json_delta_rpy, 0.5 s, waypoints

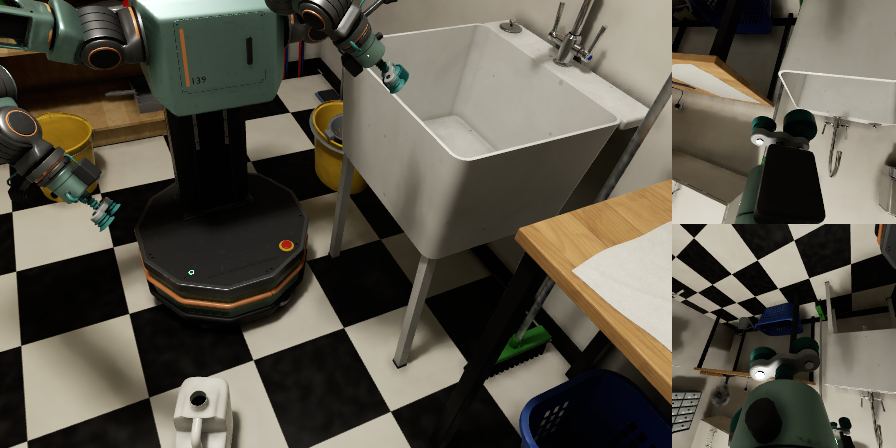R 511 -313 848, 41 55 -73, -91 29 -29, 40. L 509 215 1019, 27 68 -68, -93 36 -1, 0. Camera 1216 -289 1481, -62 36 -70, 43 90 9

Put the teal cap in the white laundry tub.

{"right": {"position": {"x": 0.3, "y": 0.5, "z": 9.7}}, "left": {"position": {"x": 0.0, "y": 0.1, "z": 10.3}, "rotation": {"roll": -0.5, "pitch": -1.1, "yaw": -1.3}}}
